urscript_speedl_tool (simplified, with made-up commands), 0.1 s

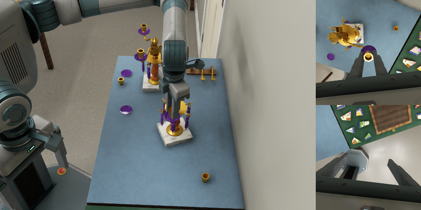R -258 641 383, 0 100 0, -50 0 -87, 128. L 53 812 776, 1 100 6, 43 5 -90, 28. Base. Camera 1821, 0 71 71, 100 0 0

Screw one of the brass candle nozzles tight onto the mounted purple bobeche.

right: speedl(in_tool([0.000, 0.000, 0.000, 0.00, 0.00, 0.00]), a=5)
right: rq_move(0)
left: speedl(in_tool([0.000, 0.000, 0.000, -0.02, 0.00, 2.15]), a=5)
left: rq_move(210)
set_base([0.000, 0.000, 0.00])
